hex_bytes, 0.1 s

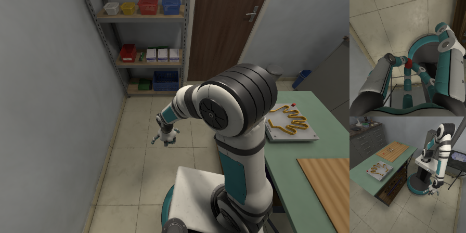R -43 742 342, 0 100 0, 43 0 -90, 12, tips 0 -14 146, 89 -29 145, 8 12 146, -8 10 146, -89 -29 145. Base. Head 12 54. Camera 1535, 0 81 58, 100 0 0

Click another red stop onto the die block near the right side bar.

800800789800800800FF0800800800800800800800800800800800800800800800800800800800800
